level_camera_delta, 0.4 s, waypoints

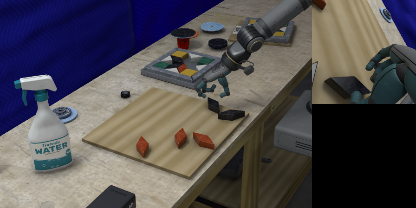R 145 752 1364, -1 100 0, -100 -1 4, 27, tips 13 12 90, 13 66 91, 5 37 62. Base. Camera 802, -2 49 87, 100 4 0

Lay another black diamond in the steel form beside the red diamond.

R501523500499500499499t500500500i500500500m500499500 B500500500
